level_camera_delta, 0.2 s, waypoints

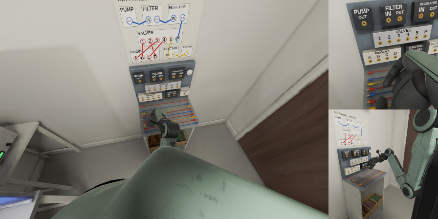R -97 623 404, -62 77 17, 25 -1 97, 11, tips 22 35 129, 24 78 131, 8 52 89, -14 48 80. Base. Head -65 52. Camera 1625, 0 79 62, 100 0 0

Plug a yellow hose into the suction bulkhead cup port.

R490520530500499500499t500500500i500500500m500500500r500500499 B501500499 E501500
